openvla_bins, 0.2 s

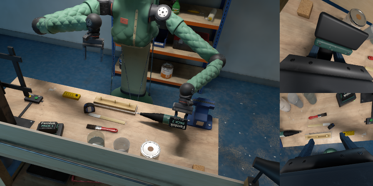R -271 -198 1412, -10 92 39, -99 -13 6, 85. L 227 185 1423, -24 97 -3, -97 -24 -1, 43. Camera 1217, 6 -73 -68

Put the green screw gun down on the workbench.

128 128 128 128 128 128 196 128 139 137 129 127 128 78
